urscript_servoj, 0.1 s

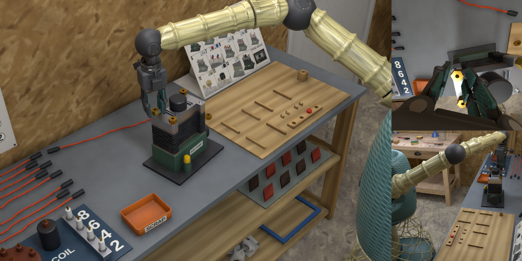R joints 120 7 65 66 -55 -85 -92, 857 104 241, 0 -1 -100, -61 -79 0, 34. Torso joints 503. Camera 92 1217 1197, 38 -69 -62, -88 -48 -1
servoj([2.0861, 0.1136, 1.1312, 1.1439, -0.9548, -1.4869, -1.6000])
rq_move(177)
set_torso([0.503])

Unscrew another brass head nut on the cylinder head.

servoj([2.1258, 0.0939, 1.0563, 1.1420, -0.8799, -1.4524, -1.1767])
